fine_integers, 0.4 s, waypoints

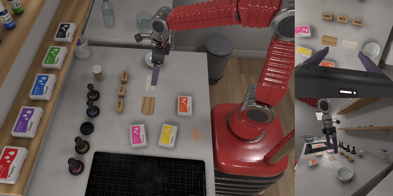R 449 -151 135, 9 2 -100, 3 -100 -2, 125. Camera 413 553 975, 6 -55 -83, -100 -9 -1
44944,-15072,13527,-31188,-466,-1392,12538

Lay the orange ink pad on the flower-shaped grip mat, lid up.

32332,-7953,12311,-31115,-52,3858,12538
